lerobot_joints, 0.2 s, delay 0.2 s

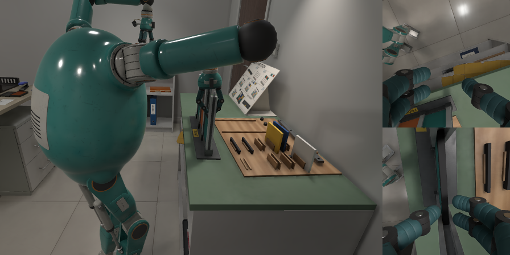R joints 94 93 -76 142 96 -82 109, 309 -274 187, 10 -6 -99, 77 -63 11, 13, tips 0 -15 145, 12 15 146, -12 15 147. L joints 148 82 -117 109 -53 90 72, 379 268 359, 0 1 -100, 89 45 0, 35, tips 0 27 145, 12 -26 147, -12 -26 147. Torso joints 480. Base. Camera -353 -835 482, 65 65 -40, 72 -69 6
{"right_j1.pos": 94.4, "right_j2.pos": 93.3, "right_j3.pos": -76.4, "right_j4.pos": 141.9, "right_j5.pos": 96.5, "right_j6.pos": -81.8, "right_j7.pos": 108.8, "right_grip.pos": 10, "right_thumb_x.pos": 0.0, "right_thumb_y.pos": -15.2, "right_thumb_z.pos": 145.3, "right_index_x.pos": 11.5, "right_index_y.pos": 14.9, "right_index_z.pos": 146.4, "right_middle_x.pos": -11.5, "right_middle_y.pos": 14.8, "right_middle_z.pos": 147.0, "left_j1.pos": 148.2, "left_j2.pos": 81.7, "left_j3.pos": -117.2, "left_j4.pos": 108.6, "left_j5.pos": -53.5, "left_j6.pos": 89.7, "left_j7.pos": 72.2, "left_grip.pos": 28, "left_thumb_x.pos": 0.0, "left_thumb_y.pos": 26.5, "left_thumb_z.pos": 145.3, "left_index_x.pos": 11.5, "left_index_y.pos": -25.9, "left_index_z.pos": 147.2, "left_middle_x.pos": -11.5, "left_middle_y.pos": -25.9, "left_middle_z.pos": 146.8, "t1.pos": 479.8, "forward.pos": 0.0, "left.pos": 0.0, "turn_left.pos": 0.0}

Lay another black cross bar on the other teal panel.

{"right_j1.pos": 102.2, "right_j2.pos": 94.2, "right_j3.pos": -69.7, "right_j4.pos": 134.5, "right_j5.pos": 109.7, "right_j6.pos": -91.7, "right_j7.pos": 103.1, "right_grip.pos": 15, "right_thumb_x.pos": 0.0, "right_thumb_y.pos": -18.2, "right_thumb_z.pos": 145.3, "right_index_x.pos": 11.5, "right_index_y.pos": 17.9, "right_index_z.pos": 146.4, "right_middle_x.pos": -11.5, "right_middle_y.pos": 17.7, "right_middle_z.pos": 147.0, "left_j1.pos": 148.1, "left_j2.pos": 81.6, "left_j3.pos": -117.2, "left_j4.pos": 108.5, "left_j5.pos": -53.4, "left_j6.pos": 89.6, "left_j7.pos": 72.2, "left_grip.pos": 28, "left_thumb_x.pos": 0.0, "left_thumb_y.pos": 26.6, "left_thumb_z.pos": 145.3, "left_index_x.pos": 11.5, "left_index_y.pos": -26.9, "left_index_z.pos": 147.1, "left_middle_x.pos": -11.5, "left_middle_y.pos": -26.0, "left_middle_z.pos": 146.7, "t1.pos": 479.9, "forward.pos": 0.0, "left.pos": 0.1, "turn_left.pos": 0.0}
